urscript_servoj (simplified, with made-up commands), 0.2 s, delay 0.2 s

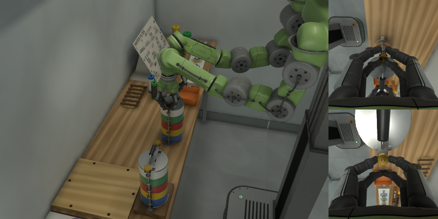R joints -13 14 51 49 116 153 128, 567 -87 259, 0 0 -100, 100 1 0, 18, tips 18 -17 146, 18 17 146, -18 5 142, -18 -6 142. L joints -13 10 69 30 127 139 -41, 571 84 272, 2 -2 -100, 100 -1 2, 6, tips 18 11 147, 18 -11 147, -18 -11 146, -18 10 147. Torso joints 839. Base. Camera 293 1244 1224, 19 -75 -63, -97 -24 -1
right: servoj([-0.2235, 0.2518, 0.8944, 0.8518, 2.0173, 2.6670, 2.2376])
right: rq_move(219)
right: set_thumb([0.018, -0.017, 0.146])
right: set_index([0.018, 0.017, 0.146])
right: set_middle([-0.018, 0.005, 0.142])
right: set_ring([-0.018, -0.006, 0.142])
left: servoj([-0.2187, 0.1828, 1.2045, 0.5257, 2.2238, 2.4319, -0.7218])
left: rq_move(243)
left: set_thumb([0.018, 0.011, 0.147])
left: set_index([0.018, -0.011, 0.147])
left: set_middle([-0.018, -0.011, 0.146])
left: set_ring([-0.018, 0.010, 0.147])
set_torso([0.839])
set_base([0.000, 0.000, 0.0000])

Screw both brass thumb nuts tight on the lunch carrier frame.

right: servoj([-0.2283, 0.2611, 0.8205, 0.9518, 1.9238, 2.7719, 2.5996])
right: rq_move(249)
right: set_thumb([0.018, 0.004, 0.136])
right: set_index([0.018, -0.014, 0.131])
right: set_middle([-0.018, -0.015, 0.131])
right: set_ring([-0.018, 0.014, 0.131])
left: servoj([-0.2270, 0.1896, 1.1547, 0.5313, 2.2337, 2.3941, -0.6905])
left: rq_move(242)
left: set_middle([-0.018, -0.013, 0.150])
left: set_ring([-0.018, 0.015, 0.149])
set_torso([0.838])
